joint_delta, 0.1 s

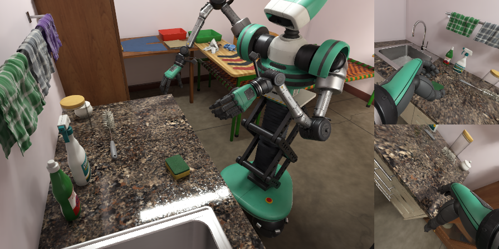R joints -4 138 -33 121 8 0 121, 406 -437 203, 0 0 -100, 100 0 0, 96, tips 15 -12 123, 21 106 124, 4 106 125, -13 107 122, -28 104 102. L joints 42 17 -19 115 19 -75 75, 596 79 397, 47 -68 -56, -87 -47 -15, 50, tips 15 -15 124, 21 -79 125, 4 -79 125, -12 -80 122, -27 -82 109. Torso joints 293. Base. Camera 1145 580 826, -52 -63 -57, -77 64 -1

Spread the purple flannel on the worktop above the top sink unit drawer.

L473483529527472532544501t500501499i500499500m500499500r500500500l500500500
